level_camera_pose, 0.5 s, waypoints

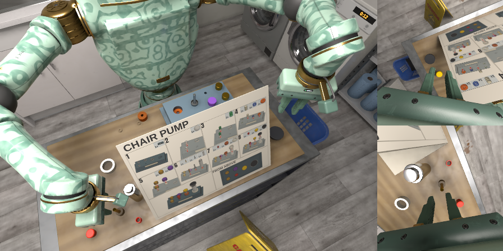R -247 609 86, 0 100 1, 16 1 -99, 26. L 253 474 310, -1 100 0, -99 -1 17, 24. Base. Camera 729, -3 87 49, 100 3 0
R438652271500600501516501401026 L563618328499600500401499517024 B500500500

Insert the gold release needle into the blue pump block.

R440656270501600500513500401026 L563618328500600499401500517024
